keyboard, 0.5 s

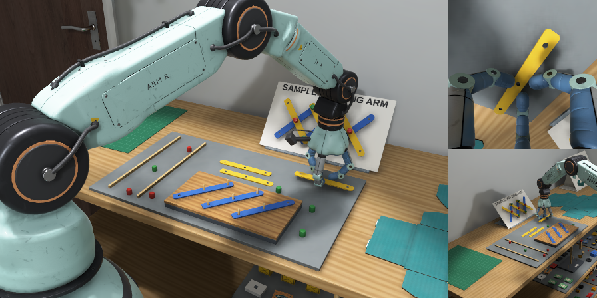R 239 596 938, -1 100 0, 50 0 87, 22, tips 0 -20 133, 15 10 132, -16 10 132. Base. Camera 618, -1 47 88, 100 1 0

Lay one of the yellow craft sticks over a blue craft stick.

> a64 r29 s54 e21 x15
